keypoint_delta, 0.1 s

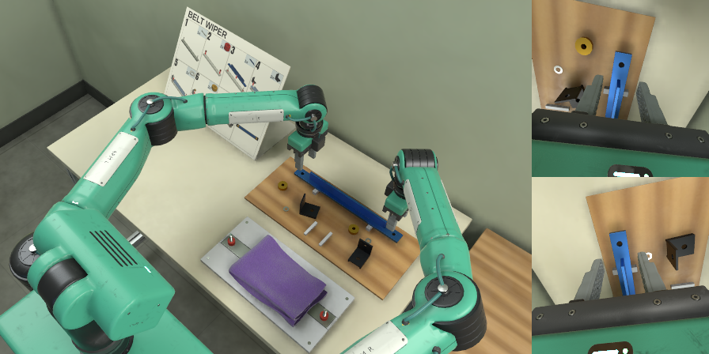R 313 1043 686, 0 100 0, -66 0 -75, 46. L 95 1043 881, -1 100 1, 67 0 74, 46. Base. Camera 1131, -1 79 62, 100 1 0

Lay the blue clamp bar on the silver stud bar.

R501505500 L499505501 B500500500
